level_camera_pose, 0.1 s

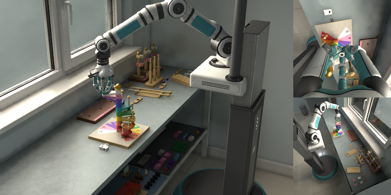R -216 869 2002, 0 100 0, 0 0 100, 14, tips 0 -15 146, 13 -5 147, 8 12 147, -8 13 147, -15 -5 147. Base. Camera 1865, 0 41 91, 100 0 0
R446717751500600500500500600014t500500500i500500500m500500500r500500500l500500500 B500500500

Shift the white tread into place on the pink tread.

R446715750500600500500500600021t500495500i505498500m503504500r496504500l495498500
